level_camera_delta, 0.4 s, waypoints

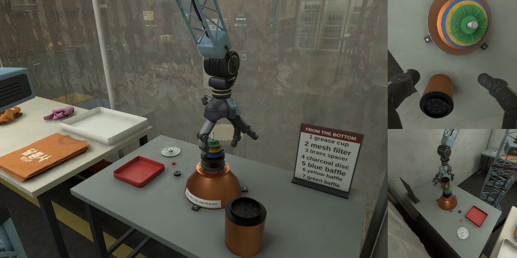R 79 442 819, 1 100 0, 86 0 51, 96, tips 0 -66 176, 30 124 157, 0 53 178, -30 123 159. Camera 693, -1 42 91, 100 3 0

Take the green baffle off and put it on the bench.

R478473574500500500470t500515500i500500500m500482483r500502499
